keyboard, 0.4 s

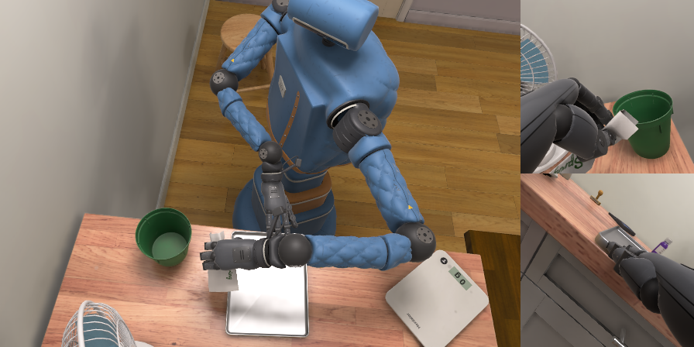R 133 1173 484, 4 95 -32, 9 -32 -94, 29, tips 58 103 74, 33 142 97, 6 155 100, -22 143 99. L -46 952 317, -41 87 28, 90 34 27, 0, tips 18 -44 120, 24 -56 123, 6 -57 123, -14 -61 121. Camera 2161, 6 87 49, 100 -7 0

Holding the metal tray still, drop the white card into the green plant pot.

R> x15 middle 0 -1 1 ring 0 1 -1 L> a42 r52 w20 i15 q4 j3 middle 0 1 -1
